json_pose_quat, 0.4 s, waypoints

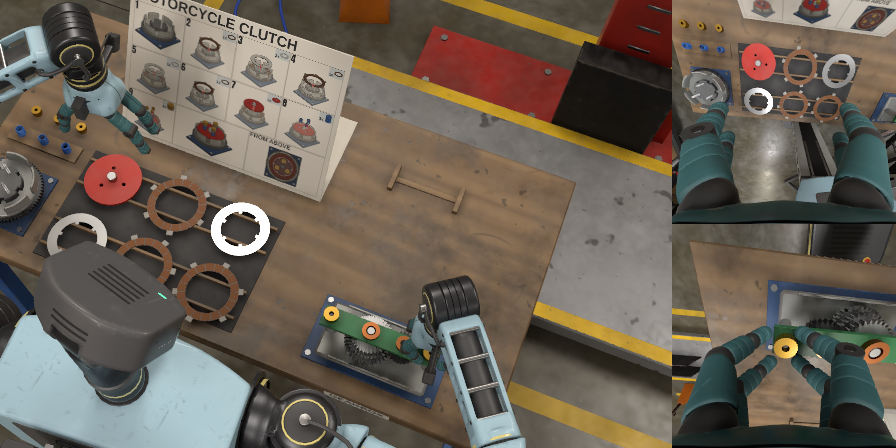R 305 -376 92, 0 0 -100, -2 100 0, 23, tips 19 -20 132, 19 19 131, -19 16 131, -19 -16 131. L 433 199 307, 0 0 -100, 0 -100 0, 112, tips 19 66 131, 19 -66 131, -19 -66 131, -19 66 131. Base. Camera -175 -340 1466, 43 12 -90, 29 -96 1
{"right": {"position": [0.305, -0.376, 0.092], "rotation": [0.001, -0.009, 1.000, 0.001], "gripper": 0.023, "thumb": [0.019, -0.020, 0.132], "index": [0.019, 0.019, 0.131], "middle": [-0.019, 0.016, 0.131], "ring": [-0.019, -0.016, 0.131]}, "left": {"position": [0.433, 0.199, 0.307], "rotation": [0.001, 1.000, 0.001, 0.001], "gripper": 0.112, "thumb": [0.019, 0.066, 0.131], "index": [0.019, -0.066, 0.131], "middle": [-0.019, -0.066, 0.131], "ring": [-0.019, 0.066, 0.131]}, "base": [0.000, 0.000, 0.000]}

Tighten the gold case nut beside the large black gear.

{"right": {"position": [0.315, -0.375, 0.092], "rotation": [0.004, -0.060, 0.998, 0.000], "gripper": 0.039, "thumb": [0.019, -0.024, 0.131], "index": [0.019, 0.029, 0.131], "middle": [-0.019, 0.024, 0.131], "ring": [-0.019, -0.024, 0.131]}}
